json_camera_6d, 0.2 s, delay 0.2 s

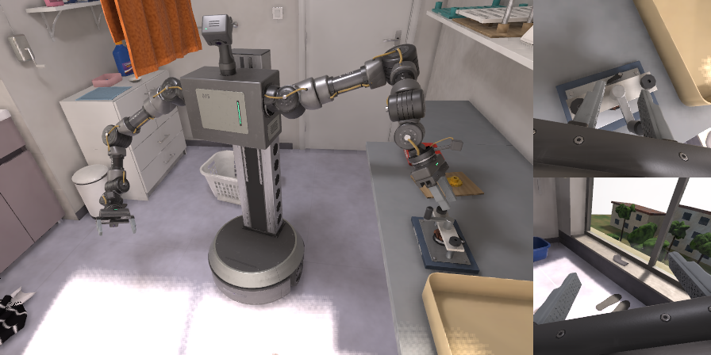R -590 212 1203, 48 52 -70, -81 -4 -59, 110. L 491 64 821, 50 87 0, -69 39 -61, 42. Base. Camera 1514, -7 -83 -56
{"right": {"position": [-0.590, 0.212, 1.203], "rotation": [0.333, -0.854, -0.400, -0.809, -0.040, -0.587], "gripper": 0.110}, "left": {"position": [0.491, 0.064, 0.821], "rotation": [0.531, -0.308, -0.790, -0.686, 0.391, -0.614], "gripper": 0.042}, "base": [0.000, 0.000, 0.000]}

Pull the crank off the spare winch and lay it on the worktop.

{"right": {"position": [-0.590, 0.212, 1.203], "rotation": [0.333, -0.854, -0.401, -0.809, -0.040, -0.587], "gripper": 0.110}, "left": {"position": [0.502, 0.090, 0.826], "rotation": [0.831, -0.224, -0.509, -0.352, 0.496, -0.794], "gripper": 0.042}, "base": [0.000, 0.000, 0.000]}
